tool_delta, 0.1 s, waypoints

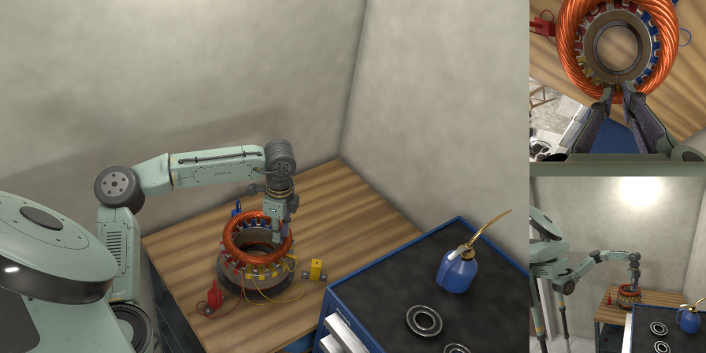R 84 1019 912, 5 100 -2, 38 0 92, 17. Base. Camera 1989, 3 67 74, 100 -5 0

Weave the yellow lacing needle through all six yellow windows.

R519500543500494499500 B500500500
